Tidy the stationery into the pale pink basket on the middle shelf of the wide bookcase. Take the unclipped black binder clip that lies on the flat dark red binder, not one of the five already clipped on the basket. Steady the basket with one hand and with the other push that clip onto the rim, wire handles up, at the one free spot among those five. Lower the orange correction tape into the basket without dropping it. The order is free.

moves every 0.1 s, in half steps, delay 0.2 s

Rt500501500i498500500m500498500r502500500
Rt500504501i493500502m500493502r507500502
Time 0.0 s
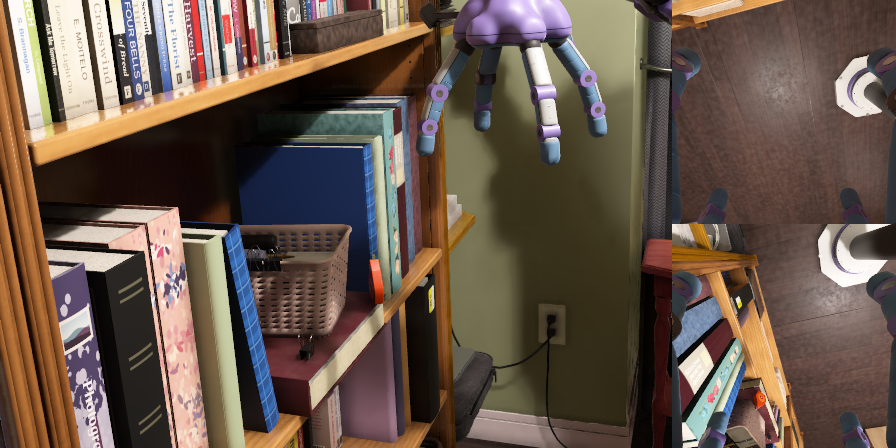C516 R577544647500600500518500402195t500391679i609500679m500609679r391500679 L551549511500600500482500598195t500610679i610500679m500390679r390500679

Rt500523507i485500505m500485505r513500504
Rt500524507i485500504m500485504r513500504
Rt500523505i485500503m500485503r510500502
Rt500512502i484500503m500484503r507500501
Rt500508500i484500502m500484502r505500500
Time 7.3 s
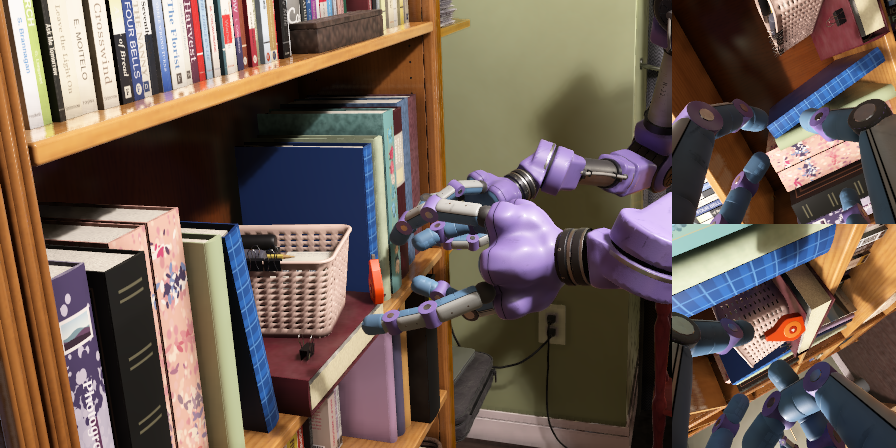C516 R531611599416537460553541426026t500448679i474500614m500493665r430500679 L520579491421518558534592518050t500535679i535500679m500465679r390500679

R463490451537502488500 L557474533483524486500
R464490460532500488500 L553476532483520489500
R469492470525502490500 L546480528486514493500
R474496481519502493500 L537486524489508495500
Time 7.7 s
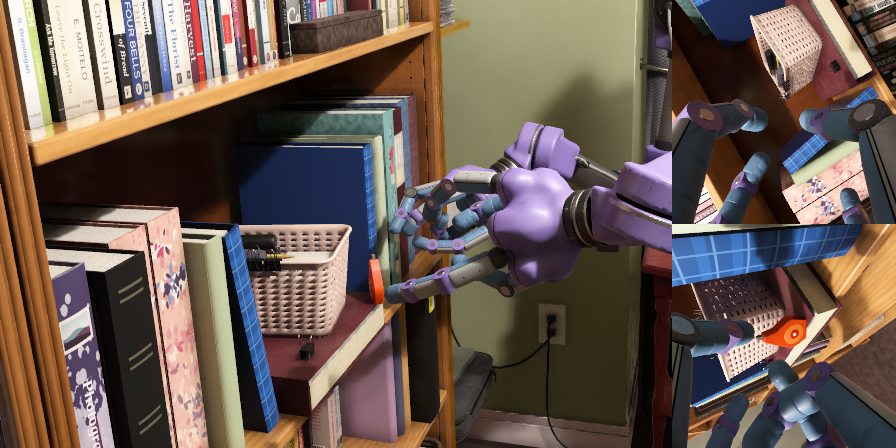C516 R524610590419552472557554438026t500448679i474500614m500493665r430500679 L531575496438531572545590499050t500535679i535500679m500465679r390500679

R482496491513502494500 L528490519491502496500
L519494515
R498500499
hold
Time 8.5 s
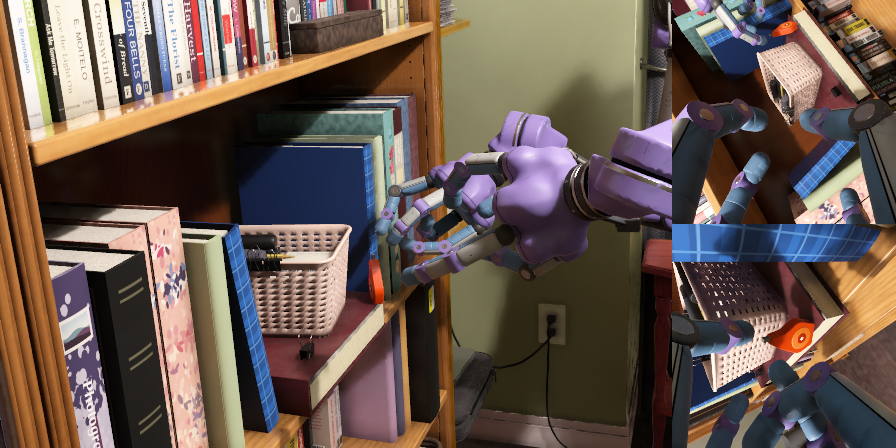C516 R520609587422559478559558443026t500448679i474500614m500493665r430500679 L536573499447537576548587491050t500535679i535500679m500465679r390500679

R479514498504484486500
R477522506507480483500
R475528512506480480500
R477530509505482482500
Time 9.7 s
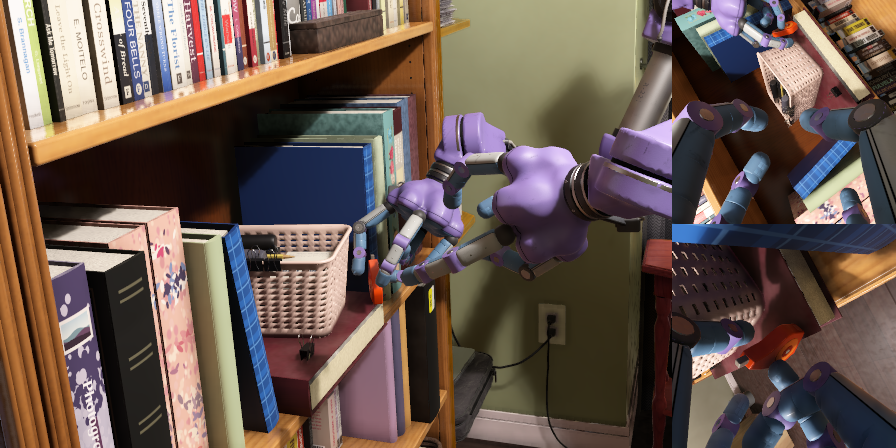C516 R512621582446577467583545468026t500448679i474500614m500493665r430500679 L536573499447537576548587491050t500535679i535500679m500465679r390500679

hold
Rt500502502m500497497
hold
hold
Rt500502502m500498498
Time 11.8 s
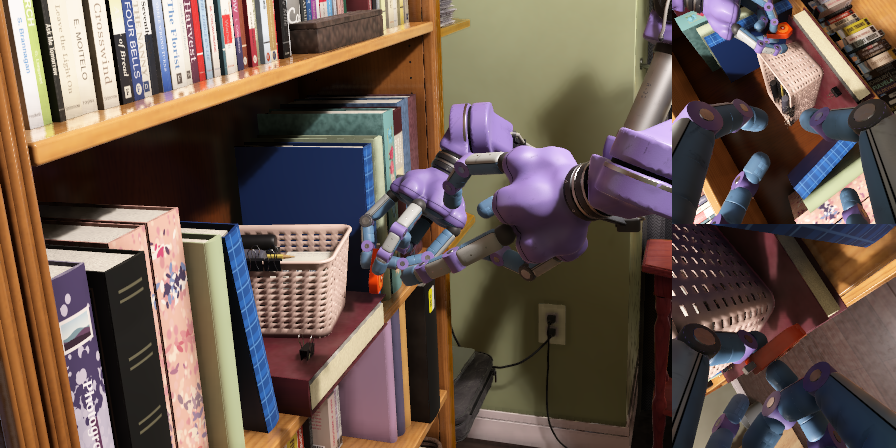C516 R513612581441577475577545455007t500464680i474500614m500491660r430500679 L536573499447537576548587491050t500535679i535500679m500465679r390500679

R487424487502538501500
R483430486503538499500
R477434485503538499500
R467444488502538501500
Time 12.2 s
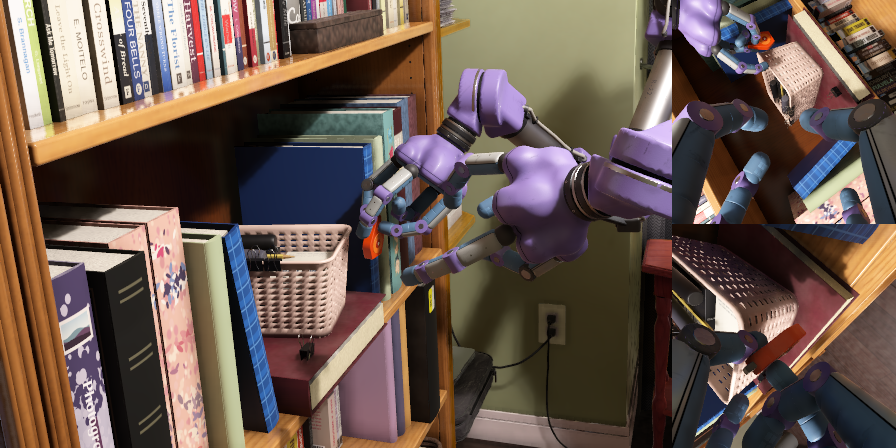C516 R511597579436577492562545436007t500464680i474500614m500491660r430500679 L536573499447537576548587491050t500535679i535500679m500465679r390500679

R459456490500538500500
R452472490500538500500
R446486491502538501500
R444502494502538501500
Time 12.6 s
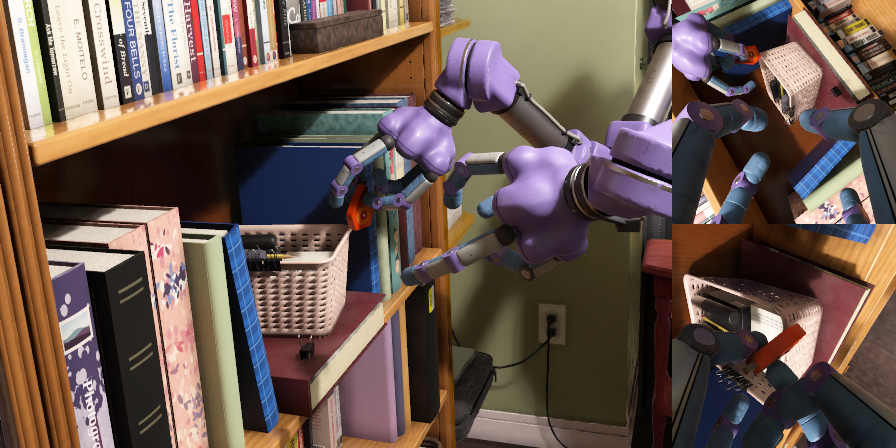C516 R503586578437577510542545421007t500464680i474500614m500491660r430500679 L536573499447537576548587491050t500535679i535500679m500465679r390500679

R443514496499538502500
R442528493499536502500
R446536491499536502500
R453538491499532502500
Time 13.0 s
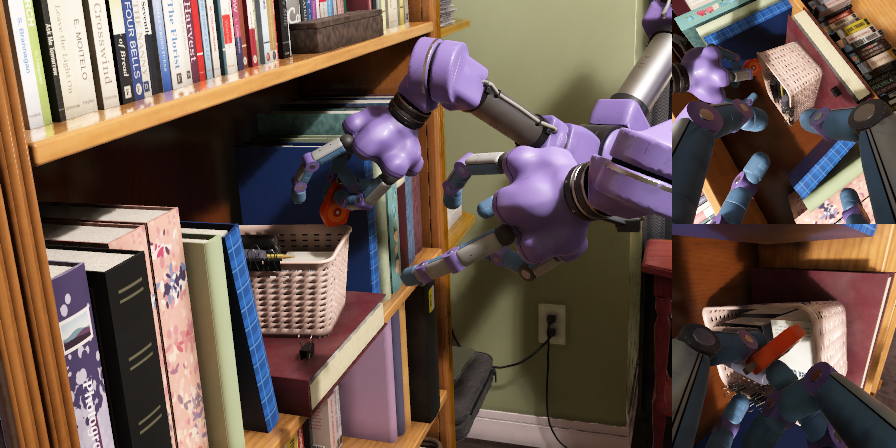C516 R492587577443577528518545413007t500464680i474500614m500491660r430500679 L536574499447537576548587491050t500535679i535500679m500465679r390500679

R463536495497526501500
R473528497497518501500
R482518498498512499500
R491508499
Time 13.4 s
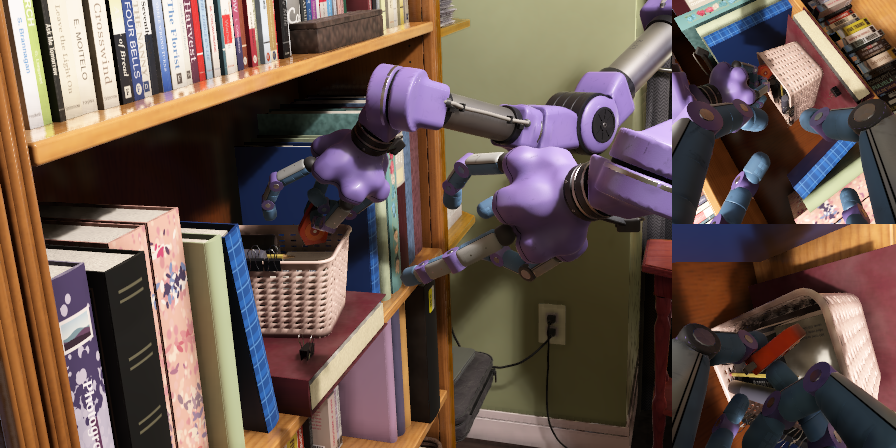C516 R483595576450577540498545411007t500464680i474500614m500491660r430500679 L536573499447537576548587491050t500535679i535500679m500465679r390500679

hold
hold
hold
R500502500491500499500
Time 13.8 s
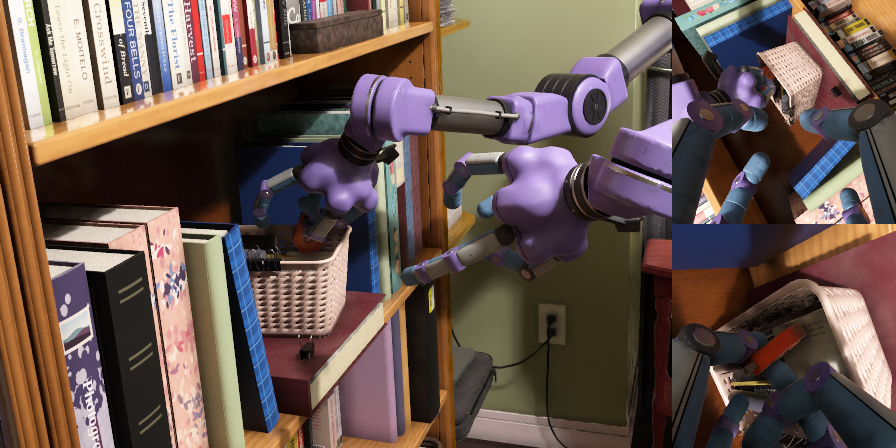C516 R481596576452577541495545411007t500464680i474500614m500491660r430500679 L536573499447537576548587491050t500535679i535500679m500465679r390500679

R500502500482500498500
R500504500487500498500
R500508500
R500508500
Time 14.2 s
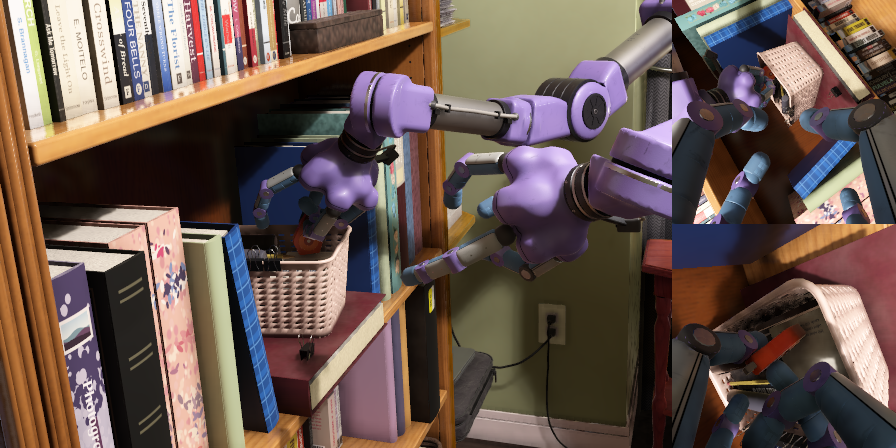C516 R481596576452581535495538407007t500464680i474500614m500491660r430500679 L536573499447537576548587491050t500535679i535500679m500465679r390500679

R500506500
R500504500
hold
hold
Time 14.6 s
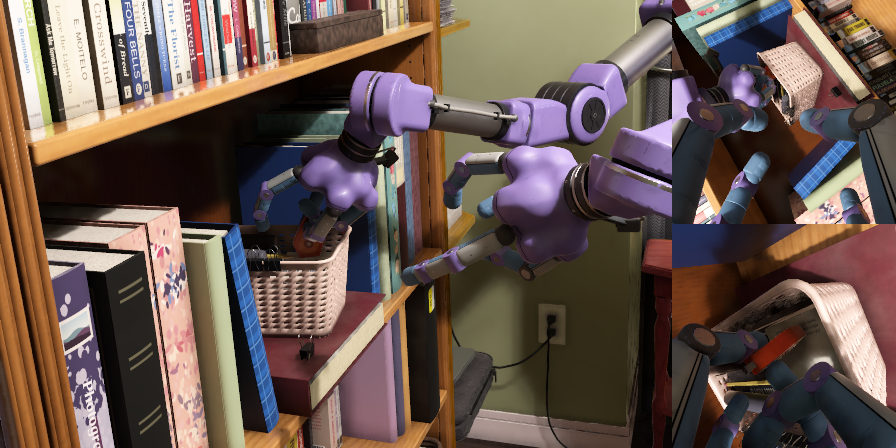C516 R481598576453581535495537407007t500464680i474500614m500491660r430500679 L536573499447537576548587491050t500535679i535500679m500465679r390500679

Rt500497499m500504504
hold
R500502500498500499500t500497499
Rt500496499m500503503
Rt500496500m500500502
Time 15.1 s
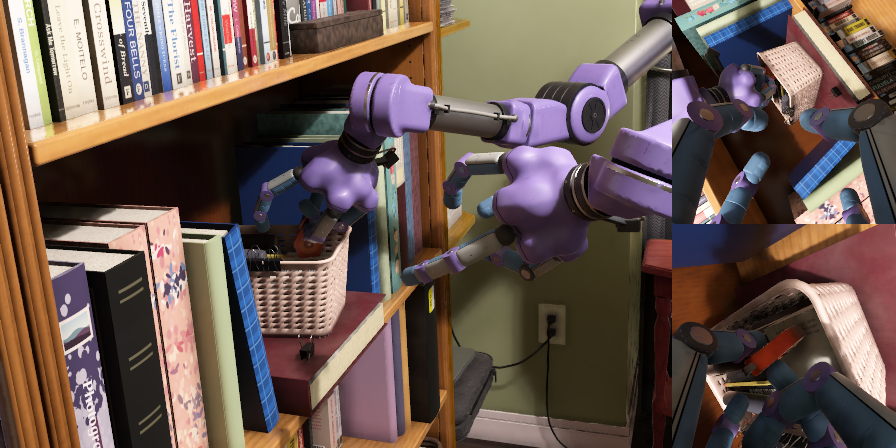C516 R481598576453581535495537407012t500462679i474500614m500493663r430500679 L536573499447537576548587491050t500535679i535500679m500465679r390500679

Rt500496500m500499501
Rt500495500
Rt500495500m500500501
Rt500495500
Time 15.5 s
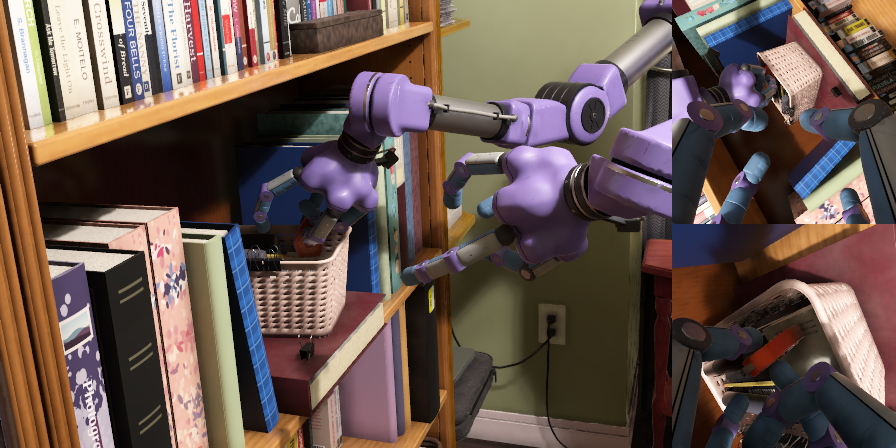C516 R481598576453581534496537407018t500457679i474500614m500494665r430500679 L536573499447537576548587491050t500535679i535500679m500465679r390500679

Rt500495500
Rt500495500
hold
R500498500
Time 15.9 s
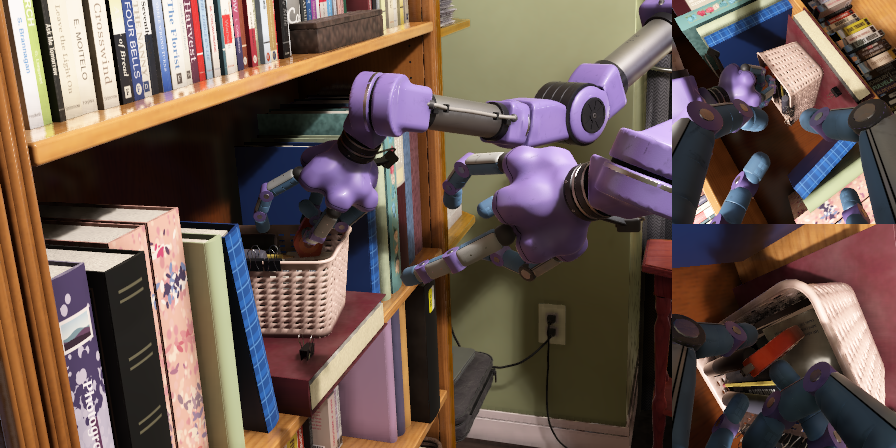C516 R481598576453581534496537407025t500451679i474500614m500495666r430500679 L536573499447537576548587491050t500535679i535500679m500465679r390500679

R500490500502498501500
R501476498503494499500
R503460492503490499500
R505446484504486501500
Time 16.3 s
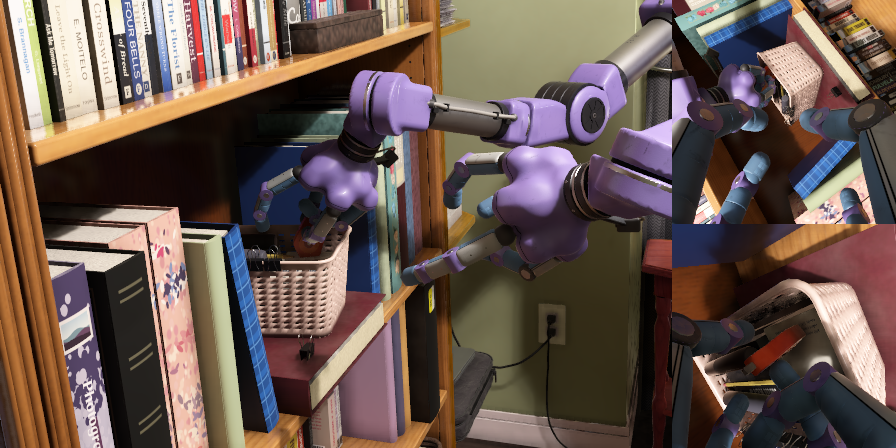C516 R481597576452581534496537407027t500448679i474500614m500495666r430500679 L536573499447537576548587491050t500535679i535500679m500465679r390500679

R508446474507482500500
R509456465507478500500
R511474450507474500500
R516494436509470501500
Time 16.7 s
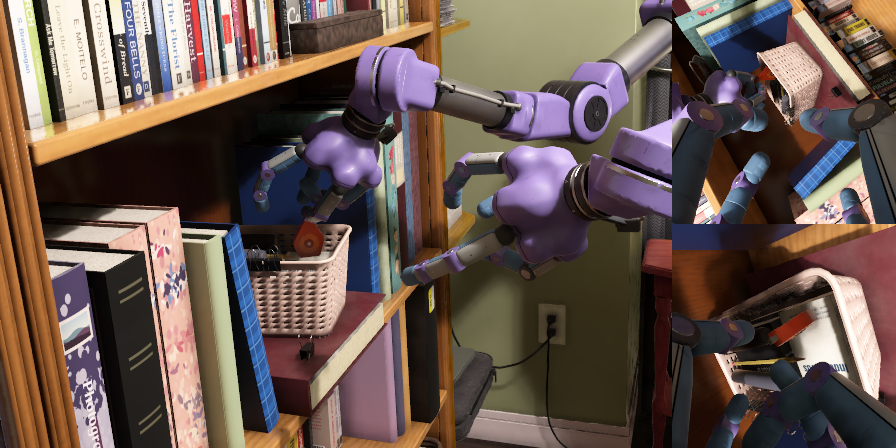C516 R482586571449580532507541409027t500448679i474500614m500495666r430500679 L536573499447537576548587491050t500535679i535500679m500465679r390500679

R517512423509466501500
R518526418509466501500
R515534416509464501500
R513540415509464501500
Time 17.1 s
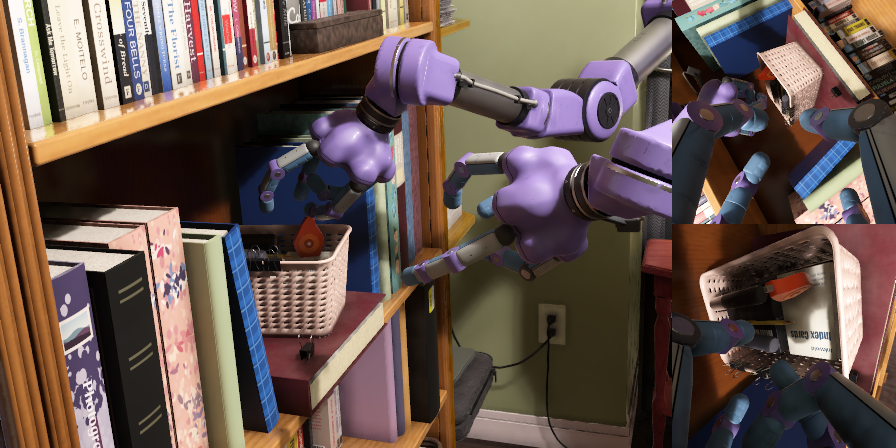C516 R485585557442578524527546416027t500448679i474500614m500495666r430500679 L536574499447537576548587491050t500535679i535500679m500465679r390500679

R508546419509464501500
R506554425506462502500
R502568439506462502500
R500580452507464500500
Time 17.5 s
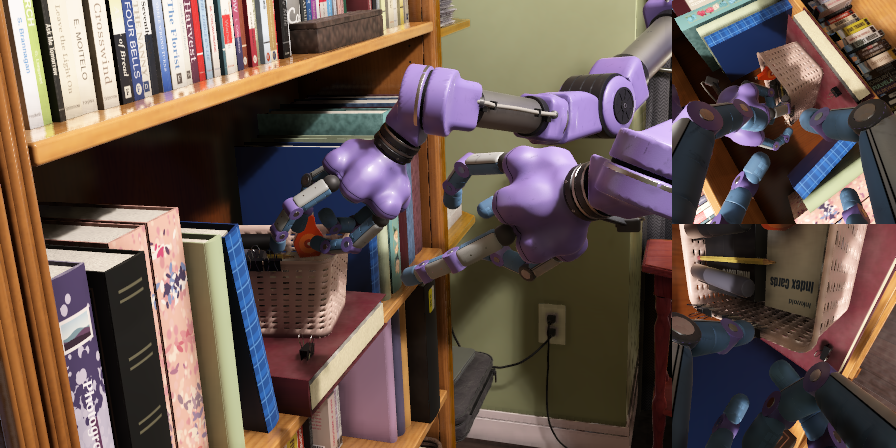C516 R487594539437577514548552429027t500448679i474500614m500495666r430500679 L536574499447537576548587491050t500535679i535500679m500465679r390500679

R500586467506468499500
R500580478503472499500
R500564488502480501500
R497538493500488500500
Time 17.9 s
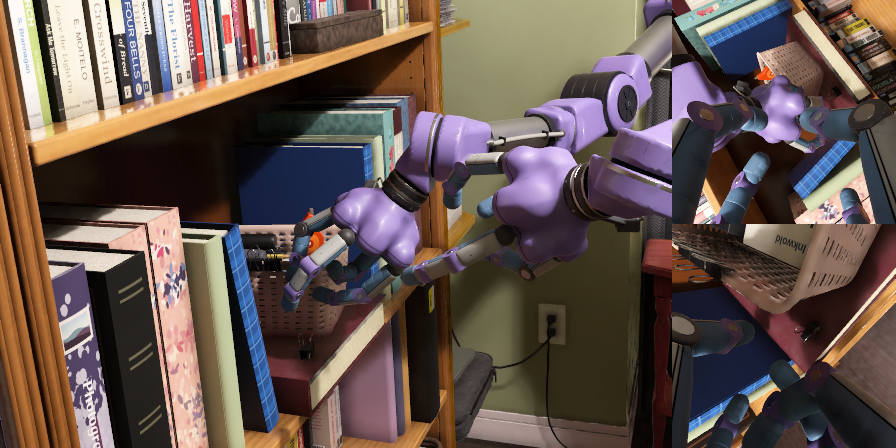C516 R487611529436577502564555446027t500448679i474500614m500495666r430500679 L536573499447537576548587491050t500535679i535500679m500465679r390500679

R499520497500494500500
hold
hold
hold
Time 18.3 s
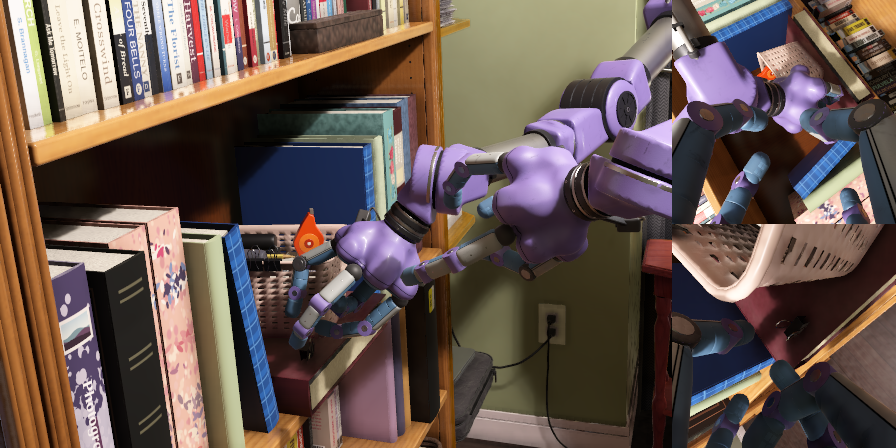C516 R487618528436576498568556452027t500448679i474500614m500495666r430500679 L536573499447537576548587491050t500535679i535500679m500465679r390500679

R499510502
R499520504499500502500
R494530508
R491534513497500501500
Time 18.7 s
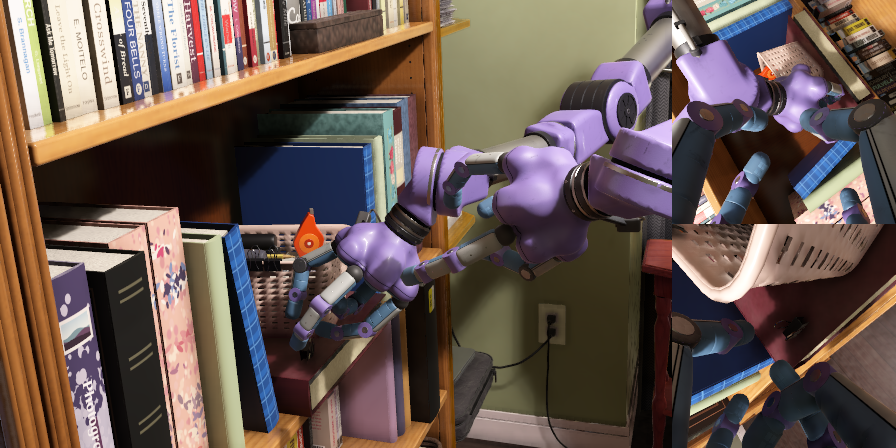C516 R487619528436576498568556452027t500448679i474500614m500495666r430500679 L536573499447537576548587491050t500535679i535500679m500465679r390500679

R491530513
R496526509
R499514504
hold
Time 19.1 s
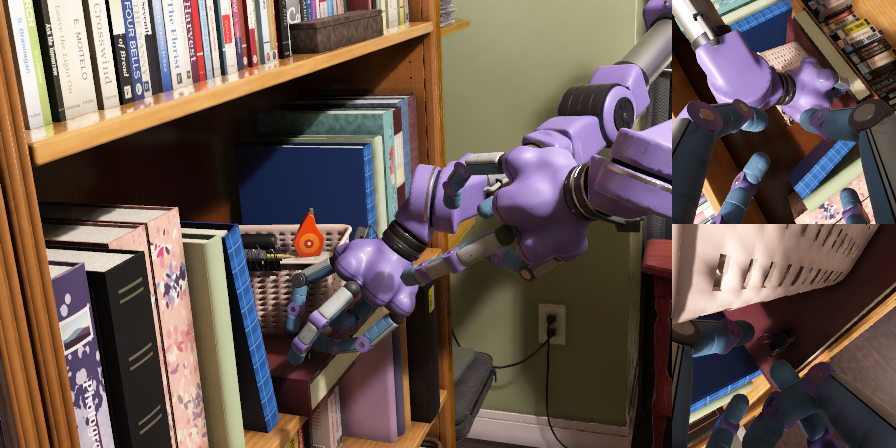C516 R485626530435576497567555451027t500448679i474500614m500495666r430500679 L536573499447537576548587491050t500535679i535500679m500465679r390500679

hold
hold
Rt500502502m500496497
hold
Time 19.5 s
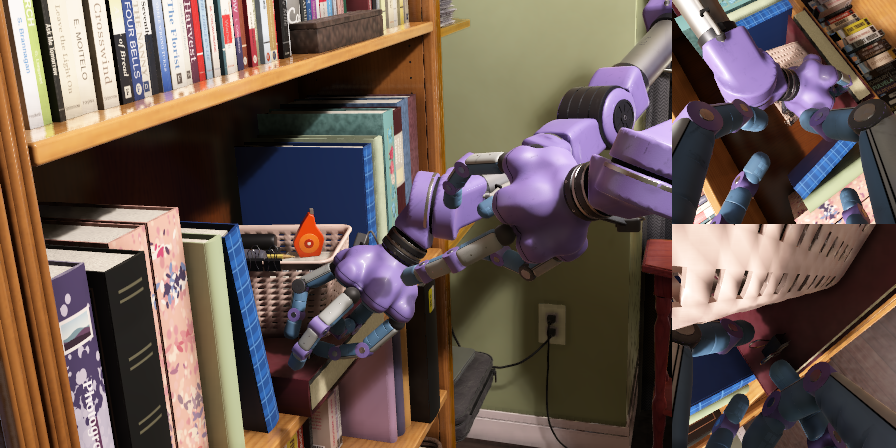C516 R485627531435576497567555451027t500448679i474500614m500495666r430500679 L536573499447537576548587491050t500535679i535500679m500465679r390500679

hold
Rt500502502m500498498
hold
Rt500503501
Rt500505500m500499499
